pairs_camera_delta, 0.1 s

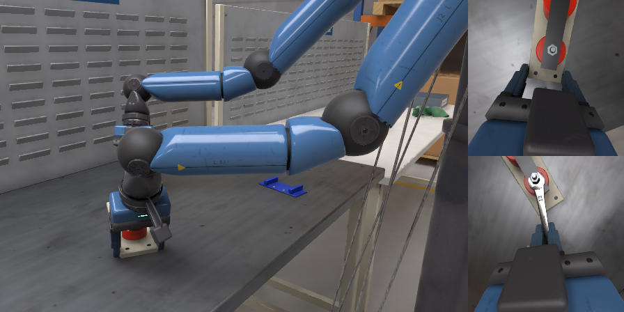R -249 50 991, -2 99 -14, -100 -2 0, 12. L -177 163 745, -18 76 63, 93 -8 37, 70. Base. Camera 391, 2 -96 -28

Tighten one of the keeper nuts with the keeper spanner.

R: position x=+12 y=+2 z=-3 rotation rx=-0.4 ry=+7.0 rz=+2.1 grip=-12 | L: position x=+0 y=+0 z=+0 rotation rx=+0.0 ry=-0.1 rz=-0.1 grip=-10 | base forward=+0 left=+0 turn_left=+0.0
